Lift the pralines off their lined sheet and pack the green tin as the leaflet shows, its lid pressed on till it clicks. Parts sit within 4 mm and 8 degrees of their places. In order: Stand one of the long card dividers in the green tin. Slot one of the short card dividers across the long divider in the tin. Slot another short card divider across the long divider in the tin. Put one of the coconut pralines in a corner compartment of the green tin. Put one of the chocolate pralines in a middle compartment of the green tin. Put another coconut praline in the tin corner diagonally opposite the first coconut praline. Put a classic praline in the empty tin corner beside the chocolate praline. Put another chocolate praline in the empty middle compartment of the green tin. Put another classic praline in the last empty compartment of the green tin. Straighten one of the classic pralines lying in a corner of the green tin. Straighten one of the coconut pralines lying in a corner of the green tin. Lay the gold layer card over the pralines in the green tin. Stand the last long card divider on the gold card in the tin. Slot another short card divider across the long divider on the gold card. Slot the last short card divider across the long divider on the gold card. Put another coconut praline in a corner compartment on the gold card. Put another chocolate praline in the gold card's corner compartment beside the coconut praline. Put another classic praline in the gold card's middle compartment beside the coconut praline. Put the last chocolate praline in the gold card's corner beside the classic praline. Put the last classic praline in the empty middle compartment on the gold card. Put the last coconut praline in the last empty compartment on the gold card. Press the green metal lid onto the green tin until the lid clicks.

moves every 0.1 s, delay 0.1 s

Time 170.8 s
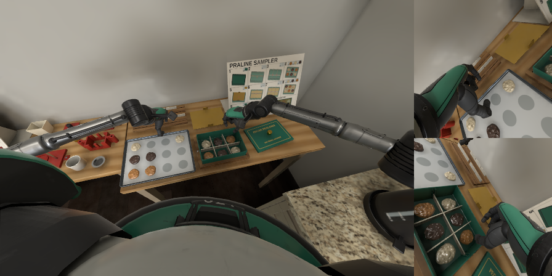C556 R526628351500600500430500571021t515522624i515572625m507544574r490541566l479539559e600559275 L451622347500600500496500400035t515488611i515418612m506457574r490460566l479461560e384562268 E508556

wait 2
R497500498500504501500t500502500i500498500
R493500497500508501500t501512498i502489498m500500498r500500499l500500499
R490501495501512501500t500502500i500498500m499500500r500499500l500500501
R487501493501515502500t501512498i501489498m500500498r500500498l500500499
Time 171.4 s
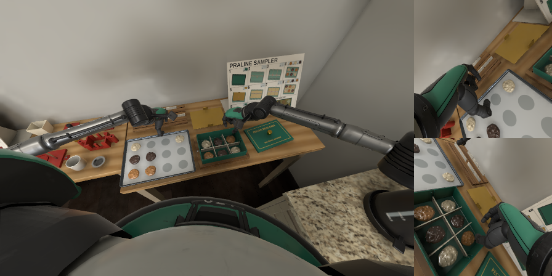C556 R525628350499600501436499577012t516528623i516566624m507544573r490541565l479539559e600560274 L451622347500600500496500400035t515488611i515418612m506457574r490460566l479461560e384562268 E508556

R486501493501517502500t499494501i499505501m500500501r500500501l500500501e496510498
R486500494501518502500r500500501e494511499
R486501493501518502500
R486501493502518502500 L500499500
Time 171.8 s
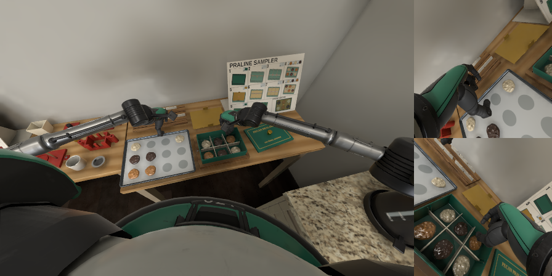C556 R519628348496600502455496589015t515526624i515568625m506543574r490540566l479539560e598564273 L451622346500600500496500400035t515488611i515418612m506457574r490460566l479461560e384562268 E508556

R485501493502517502500
R486501493501518502500
R485501493501518502500
R486501494501518502500
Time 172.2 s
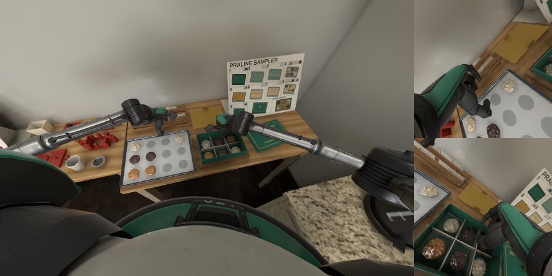C556 R513629345494600506481493598019t514523624i515570625m506543574r490540566l479539560e593571272 L451622346500600500496500400035t515488611i515418612m506457574r490460566l479461560e383562268 E508556

R486501494501517502500e481512502
R486501493502517502500e480511503
R486501493502518502500
R486501493501518502500
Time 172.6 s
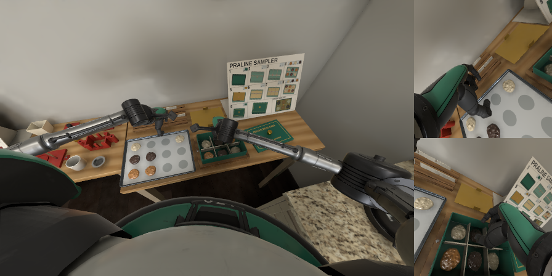C556 R506630342492599511511490599019t514523624i515570625m506543574r490540566l479539560e583579273 L451622347500600500496500400035t515488611i515418612m506457574r490460566l479461560e384562268 E508556

R486501493501518502500
R486502493501517502500
R487505494501516501500
R489509495501514501500
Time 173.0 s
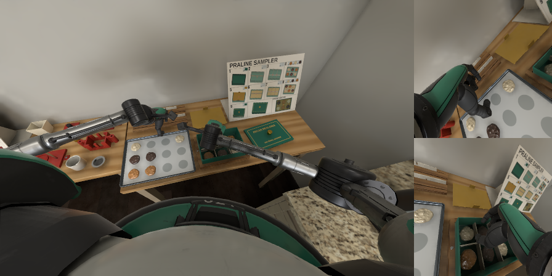C556 R501630339491599514534490593019t514523624i515570625m506543574r490540566l479539560e575583273 L451622346500600500496500400035t515488611i515418612m506457574r490460566l479461560e384562268 E508556

R493515497500508501500e485505500
R496518499
R499512501
R500504500500500500500
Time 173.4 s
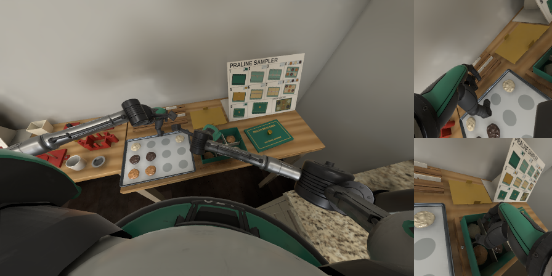C556 R497637338492599515546490588019t514523624i515570625m506543574r490540566l479539560e568586272 L451622346500600500496500400035t515488611i515418612m506457574r490460566l479461560e384562268 E508556

hold
hold
hold
R500508502
R500516504
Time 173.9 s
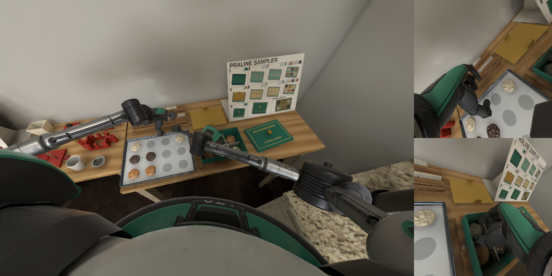C556 R497637338492599515546490588019t514523624i515570625m506543574r490540566l479539560e567586272 L451622347500600500496500400035t515488611i515418612m506457574r490460566l479461560e384562268 E508556

R499518505501500500500
R498516504
R499510502
R500503500500500500500
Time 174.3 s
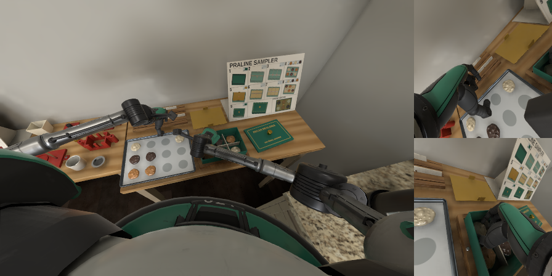C556 R497644340492598516546489588019t514523624i515570625m506543574r490540566l479539560e565587271 L451622346500600500496500400035t515488611i515418612m506457574r490460566l479461560e384562268 E508556

hold
Rt501500500
hold
Rt501502500i500499500
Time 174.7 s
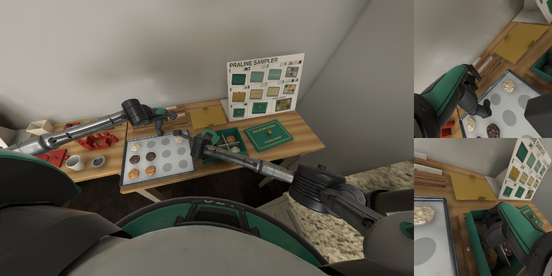C556 R497645340492598516546489588019t514523624i515571625m506543574r490540566l479539560e565587271 L451622346500600500496500400035t515488611i515418612m506457574r490460566l479461560e383562268 E508556

Rt501503500i500498500m500500498r500500498l500500498
Rm500500497
Rr500500497l501500497
Rt500502500i500498500m500500498
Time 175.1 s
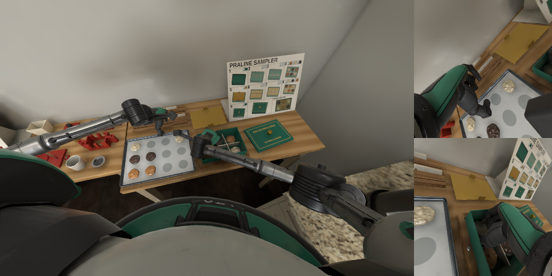C556 R497645340492598516546489588018t515524624i515570625m507544572r490540564l479539558e565587271 L451622347500600500496500400035t515488611i515418612m506457574r490460566l479461560e384562268 E508556

hold
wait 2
R498500500
R497500500
R496501499
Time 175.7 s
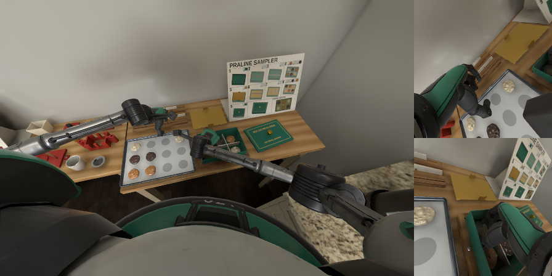C556 R497645340492598516546489588018t514524624i515570626m507544571r490540563l479539557e564587271 L451622347500600500496500400035t515488611i515418612m506457574r490460566l479461560e383562268 E508556

R495501499
R495500499
hold
Rt504501500
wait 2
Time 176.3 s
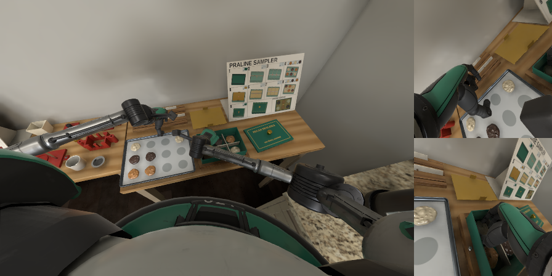C556 R496645340492598516546490588016t512526624i515570626m507544571r490540563l479539557e563587271 L451622347500600500496500400035t515488611i515418612m506457574r490460566l479461560e383562268 E508556

Rt503500500
Rt503498500i500500499m500500501r500500501l500500501
Rt503496501i500501500m500500502r500500502l500500502
Rt503495500i500502500
Rm500500502r500500502l500500502
Rt504494500i500502500m500500502
Rt505493501
Ri500503500
Rt506492501
hold
R495495498499501499500t507492501i500504500
R494486496
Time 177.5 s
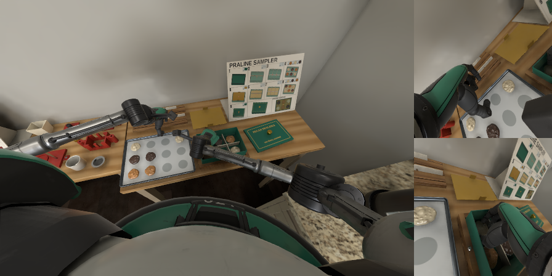C556 R496645340492598516546489588018t513524624i515571625m507543574r490540566l479539560e564587271 L451622347500600500496500400035t515488611i515418612m506457574r490460566l479461560e383562268 E508556

R493478495500498500500t507492500i500501500e503495506
R493477495500495499500t507493500i500498500
R495478496499491498500
R497479499498486498500
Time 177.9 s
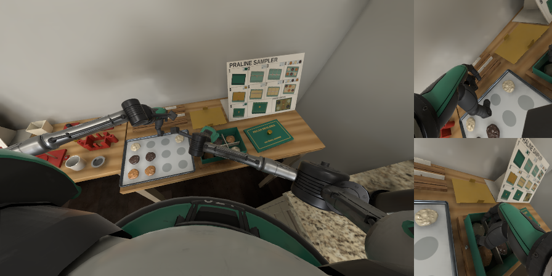C556 R495638339493599515543490590023t514521624i515574625m507543574r490540566l479539560e566586272 L451622346500600500496500400035t515488611i515418612m506457574r490460566l479461560e383562268 E508556

R502482502498483498500t505495501
R509488505499482498500
R516494506499481498500t497504500
R520496507499481498500t495506500e530484501
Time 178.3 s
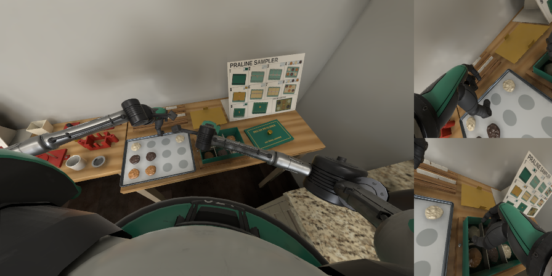C556 R497631339493599511521490597028t521515625i515573625m507543574r490540566l479539560e575582274 L452622346500600500496500400035t515488611i515418612m506457574r490460566l479461560e384562268 E508556

R521497508499481498500
R520498509498481498500
R519498508498481498500t499501500
R520498508499482498500
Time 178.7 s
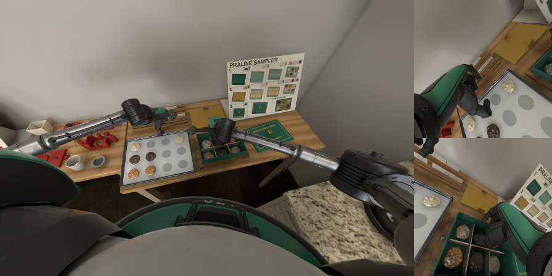C556 R505630342494600507491492599022t516521625i515573625m507543574r490540566l479539560e586575274 L451622346500600500496500400035t515488611i515418612m506457574r490460566l479461560e383562268 E508556

R520498508499482498500
R520498509499481498500
R520498508498481498500
R521498508498481498500
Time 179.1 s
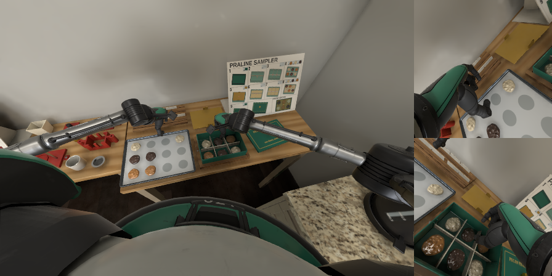C556 R514629346496600504463495593022t515521625i515573625m507543574r490540566l479539560e595568273 L451622346500600500496500400035t515488611i515418612m506457574r490460566l479461560e383562268 E508556

R520498508499482498500e510479504
R519499508499482498500
R516498507499485498500
R513499505499489498500
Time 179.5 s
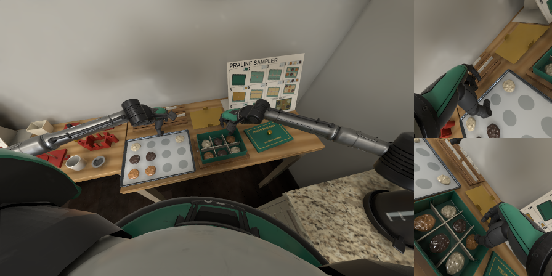C556 R523628349499600501439498579022t515521625i515573625m507543574r490540566l479539560e599560275 L451622347500600500496500400035t515488611i515418612m506457574r490460566l479461560e384562268 E508556

R508499503499493499500
R503499501
R500499500500499500500
hold
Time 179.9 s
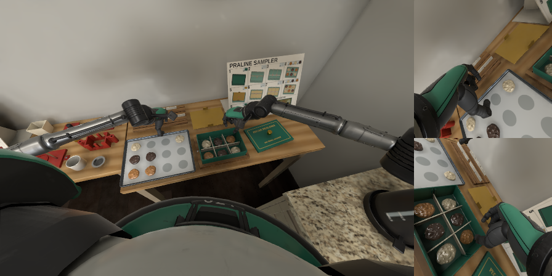C556 R526628351501600500430500572022t515521625i515573625m507543574r490540566l479539560e600557275 L451622346500600500496500400035t515488611i515418612m506457574r490460566l479461560e384562268 E508556

hold
R500500500
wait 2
R494501496501503500500t500504500i500498500
R487501493502507500500t500506500i500496500
R481502490504511501500i500496500
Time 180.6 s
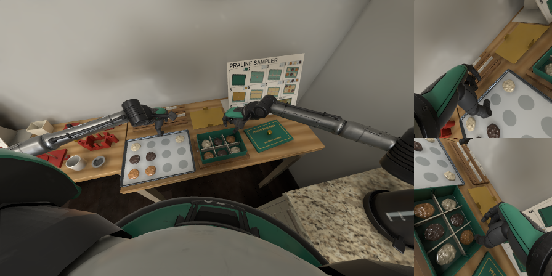C556 R525628350501600501431500573021t515522625i515572625m507543574r490540566l479539560e600558275 L451622346500600500496500400035t515488611i515418612m506457574r490460566l479461560e383562268 E508556

R476502487505514501500t500505500i500496500
R473503486506516501500t500505500i500496500
R472503486506517500500t500505500i500496500
R471502486506517500500t500505500i500496500
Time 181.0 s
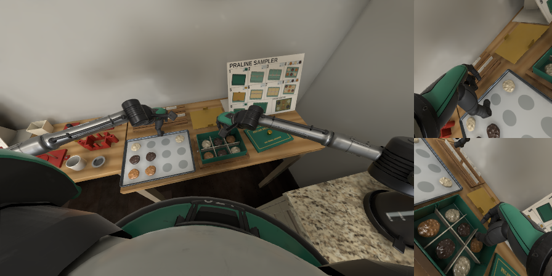C556 R516629346500600507447494585011t515529625i515567625m507543574r490540566l479539560e597565274 L451622347500600500496500400035t515488611i515418612m506457574r490460566l479461560e384562268 E508556

R472503486506517501500t500505500i500496500e478523500
R475506488506515501500t500505500i500495500
R479509490505513500500t499505500i500495500
R487513495503508500500t499505500i500495500
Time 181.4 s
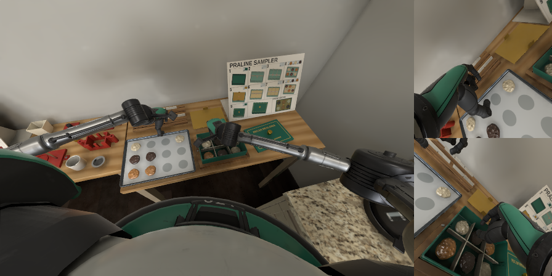C556 R504631340501599516470485594003t515535625i515562625m507543574r490540566l479539560e588574273 L451622346500600500496500400035t515488611i515418612m506457574r490460566l479461560e384562268 E508556

R495517499t500505500i501495500
R499512501t500505499i500495500
R500505500i500495500
Rt500502500i501495500
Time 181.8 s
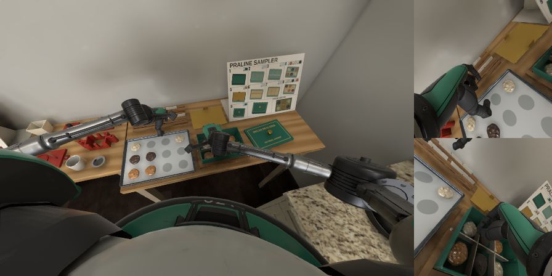C556 R501636339503598518477483596000t515541625i516556626m507543574r490540566l479539560e583579272 L451622346500600500496500400035t515488611i515418612m506457574r490460566l479461560e384562268 E508556

Rt501504499i501496498
Rt501509498i502492497m500500497r500500497l500500498
Rt501507498i501495498l501500497
Rm500500497r500500497
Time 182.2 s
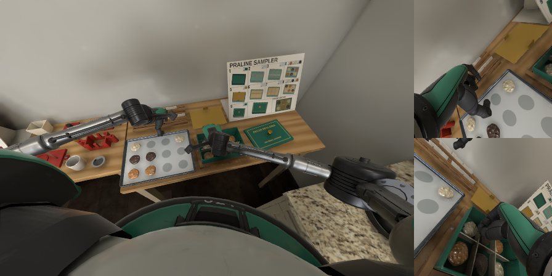C556 R501637339503598518476483596000t515542625i517554625m507543573r490540565l479539559e583579272 L451622346500600500496500400035t515488611i515418612m506457574r490460566l479461560e384562268 E508556

Rm500500497r500501498l500501498
R501501500r500501498l500501498
R502508502500501500500t500504498i500495498m500500498
R502515503
